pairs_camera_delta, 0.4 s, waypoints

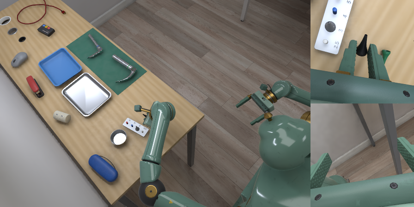R 442 51 1212, -79 59 17, -36 -68 64, 110. L -34 61 1139, -31 13 94, 44 -86 27, 19. Camera 1874, -11 -50 -86

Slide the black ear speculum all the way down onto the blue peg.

R: position x=+0 y=+0 z=+0 | L: position x=-67 y=+19 z=+0 rotation rx=-0.5 ry=-10.8 rz=+11.3 grip=-5
